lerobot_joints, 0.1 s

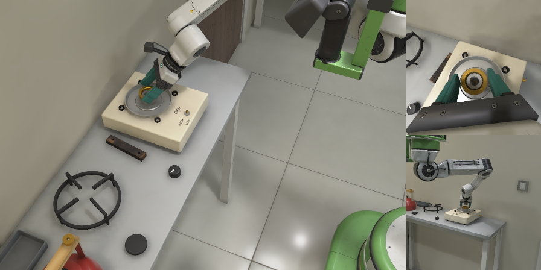R joints 35 97 -122 87 -108 21 38, 944 98 117, 55 34 -76, 53 -85 0, 64. Torso joints 516. Base. Camera 402 950 1109, 24 -59 -77, -92 -39 1
{"j1.pos": 35.2, "j2.pos": 96.6, "j3.pos": -122.1, "j4.pos": 86.6, "j5.pos": -108.0, "j6.pos": 21.2, "j7.pos": 37.6, "grip.pos": 68, "t1.pos": 516.0, "forward.pos": 0.0, "left.pos": 0.0, "turn_left.pos": 0.0}

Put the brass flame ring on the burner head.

{"j1.pos": 35.1, "j2.pos": 96.6, "j3.pos": -122.2, "j4.pos": 86.5, "j5.pos": -107.8, "j6.pos": 21.2, "j7.pos": 37.5, "grip.pos": 72, "t1.pos": 516.0, "forward.pos": 0.1, "left.pos": 0.0, "turn_left.pos": 0.0}
